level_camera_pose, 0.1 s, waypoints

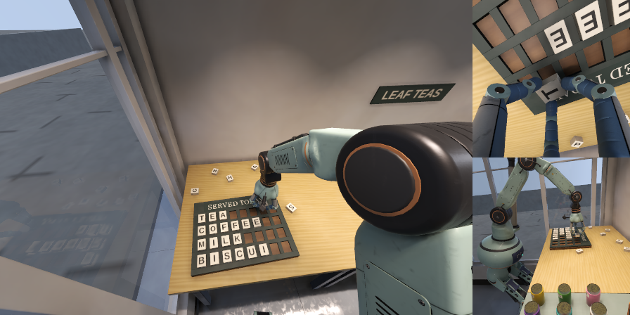R 115 593 372, 0 100 2, -68 -2 73, 32, tips 0 -23 146, 21 12 146, -21 13 146. Base. Camera 671, 0 66 75, 100 0 0
R529648343500600502432498573032t500500500i500500500m500500500 B500500500

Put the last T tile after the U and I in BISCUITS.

R530648337499600501416498555018t500507497i491495496m509495496
